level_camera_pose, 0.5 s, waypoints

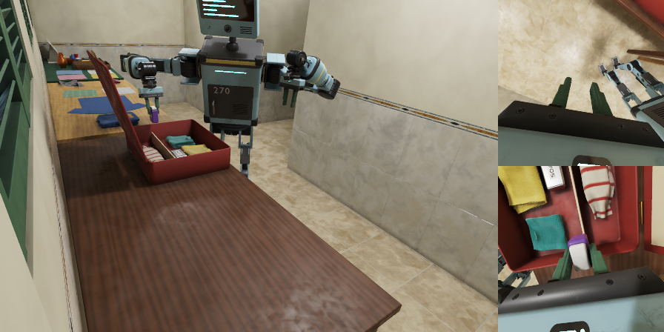R -464 464 1476, 11 98 -17, -84 0 -55, 32. L 215 359 1401, -5 100 -5, -74 0 67, 36. Base. Camera 654, 3 45 89, 100 -6 0
R384616619511598483416500445032 L554590600495600495426500567036 B500500500

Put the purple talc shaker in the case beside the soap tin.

R401621606511598483416500445029
